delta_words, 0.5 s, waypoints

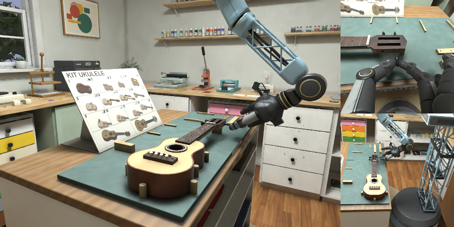R 253 238 871, -67 58 47, 57 0 82, 5, tips 0 -15 176, 30 113 166, 0 13 178, -30 113 166. Base. Camera 307, 0 22 98, 100 -1 0

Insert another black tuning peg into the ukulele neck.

R left 2 away 1 close 5t500503499i500504498m500496499r500503497 B500500500
